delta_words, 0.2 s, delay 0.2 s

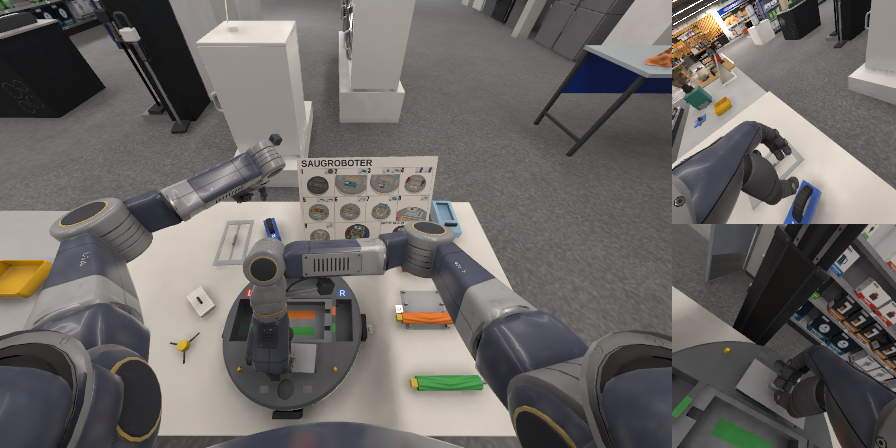R -104 548 71, 0 100 -1, -2 -1 -100, 1, tips 15 39 124, 23 55 125, 6 55 125, -10 42 56, -22 42 51. L -252 506 503, 5 98 20, 97 0 -26, 32, tips 15 -23 125, 24 -70 125, 7 -70 125, -10 -40 66, -22 -39 60. Base. Head 0 52. Camera 667, 0 79 61, 100 0 0

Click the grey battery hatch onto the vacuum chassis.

R left 1 down 2 ccw 1 close 1t502519493i498491496m500492496r500500500l500500500 L right 16 down 16 near 20 tipaway 2 ccw 17 close 1t500500500i500500500m500500500r500500500l500500499 B500500500
